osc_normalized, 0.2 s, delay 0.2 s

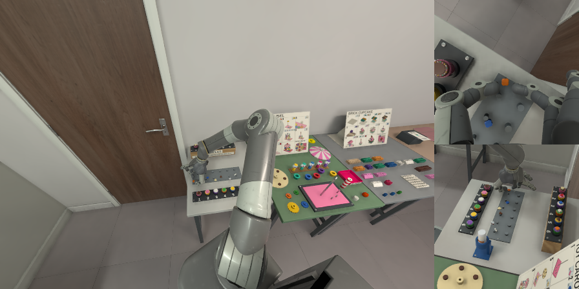R 575 -70 20, 7 33 -94, 99 7 10, 21, tips 0 -25 158, 30 117 163, 0 20 160, -30 118 162. Camera 11 111 826, 64 -41 -66, -54 -84 0

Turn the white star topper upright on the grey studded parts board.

[0.000, 0.000, 0.003, 0.000, 0.000, 0.000, 0.64, 0.000, 0.000, 0.000, 0.000, 0.010, -0.010, 0.000, 0.000, 0.000, 0.000, 0.006, -0.006]
